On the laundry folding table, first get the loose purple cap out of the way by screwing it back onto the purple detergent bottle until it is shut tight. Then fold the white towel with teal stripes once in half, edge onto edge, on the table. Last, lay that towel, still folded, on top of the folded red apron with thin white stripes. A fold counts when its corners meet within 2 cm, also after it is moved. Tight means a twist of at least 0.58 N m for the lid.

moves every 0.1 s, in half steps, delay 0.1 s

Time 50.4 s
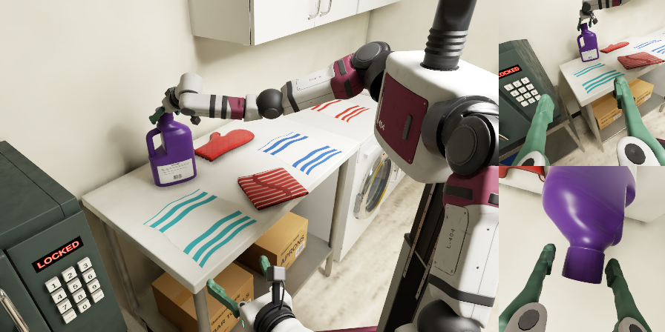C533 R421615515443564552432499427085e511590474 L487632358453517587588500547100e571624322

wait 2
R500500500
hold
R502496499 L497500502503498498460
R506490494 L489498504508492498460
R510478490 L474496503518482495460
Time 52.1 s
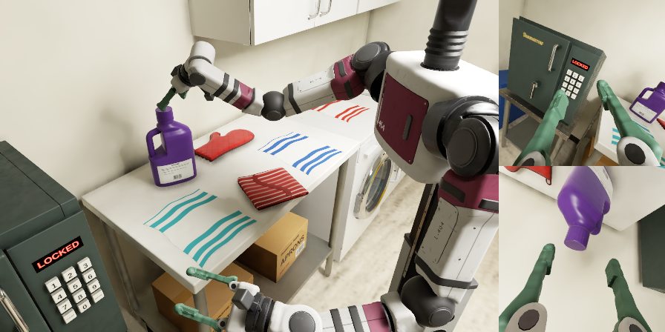C533 R433597502443572539449506414085e513593478 L463629347406494533530440574050e573632342

R513490465499456487500 L456500467531450482500
R509492472501462490500 L462486473524458489500
R505494484500476496500 L478486480518472495500e473496545
R503498489501486497500 L486500496513488495500e481498548
R504498491501488497500 L488504507510494494500e485496527
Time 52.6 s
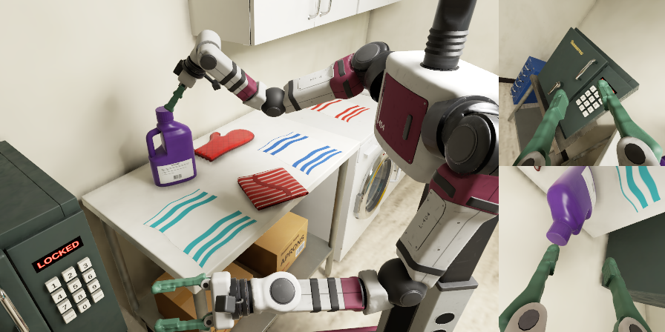C533 R436594493441579517487511402069e514592482 L452628337401503490492417555050e566632353

R502496492499490498500 L489496501511492496500
R502496492500490500500 L489494497511490496500
R503498489502488499500 L489494497511490496500
R502498492501488497500 L489494497511490499500
R502496492499486498500 L487494498515490498500
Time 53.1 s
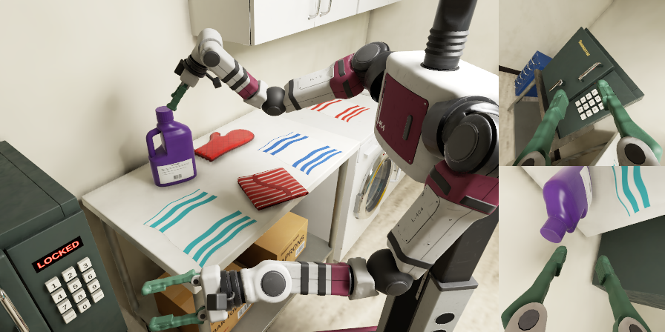C533 R437594491441580512496512401050e514592483 L449627337402508484485412546050e562631357

R507496480502472499500 L479494500534486495500
R512494468503458498500 L471494502552480491500
R513492463503452498500 L468496509561476491500
R515492462504450500500 L468496516563476490500
R517492461504450503500 L470496524562478488500
